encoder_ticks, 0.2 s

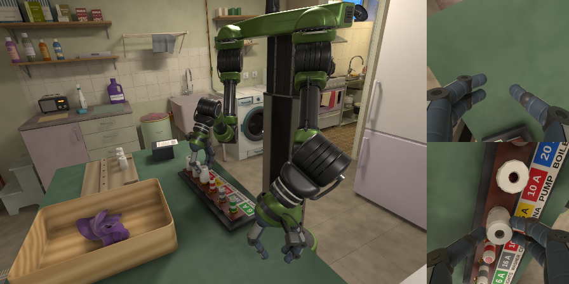R joints -36 16 118 -15 -96 -162, 483 37 108, -1 1 -100, -98 -19 1, 28, tips 0 -22 145, 12 23 146, -12 23 146. L joints 33 34 89 39 -104 125, 598 471 113, 0 0 -100, 77 -63 0, 30, tips 0 24 145, 12 -23 147, -12 -23 147. Torso joints 593. Base. Camera 902 685 529, -55 -74 -38, -78 62 -7
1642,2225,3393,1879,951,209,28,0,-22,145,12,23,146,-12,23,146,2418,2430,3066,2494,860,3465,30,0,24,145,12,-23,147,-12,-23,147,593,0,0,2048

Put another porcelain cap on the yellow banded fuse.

1642,2214,3385,1880,969,213,14,0,-11,141,12,13,143,-12,13,143,2418,2430,3066,2494,860,3465,30,0,24,146,12,-23,147,-12,-23,147,593,0,0,2048
